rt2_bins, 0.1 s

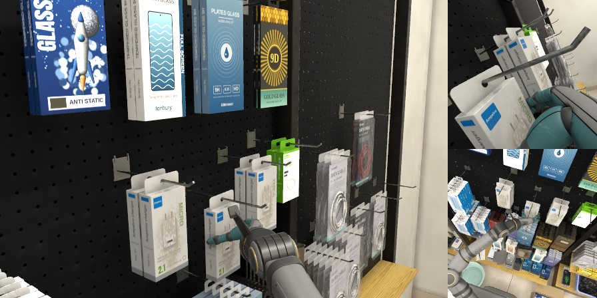R 611 -75 1189, 95 -1 -31, 0 -100 4, 77, tips 13 -6 104, 18 84 105, 4 83 105. Camera 100 545 1510, 63 -76 -18, -77 -64 -2

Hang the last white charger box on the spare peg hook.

0 128 128 128 128 128 128 62 128 123 128 128 128 128 128 129 128
